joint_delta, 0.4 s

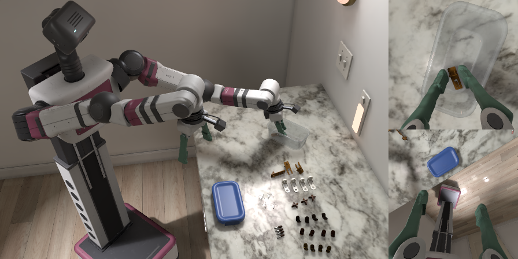R joints 112 1 4 -156 109 -156, 525 47 305, 0 0 -100, 0 -100 0, 100. L joints 47 40 43 27 -80 -164, 562 526 33, 26 16 -95, 50 -86 0, 23. Torso joints 807. Camera 1071 -540 1104, -50 54 -67, 77 63 -7

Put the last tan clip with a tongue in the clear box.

R496500507500504502500 L500503510501489503500
